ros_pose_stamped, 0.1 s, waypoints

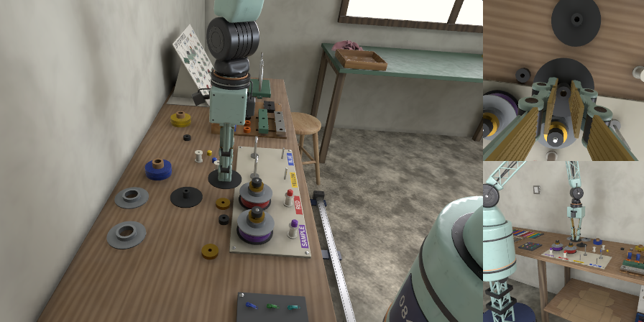R 472 -406 110, 1 1 -100, 0 -100 -1, 19. Base. Camera 435 312 610, 0 -84 -55, -100 -4 6
pose: {position: {x: 0.4725, y: -0.4057, z: 0.1096}, orientation: {x: -1.000, y: -0.001, z: -0.006, w: 0.006}}
gripper: {position: 0.0190}
base: {forward: 0.0000, left: 0.0000, turn_left: 0.000}

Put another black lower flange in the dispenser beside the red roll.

pose: {position: {x: 0.4125, y: -0.4883, z: 0.1271}, orientation: {x: -1.000, y: 0.003, z: 0.000, w: -0.001}}
gripper: {position: 0.0110}
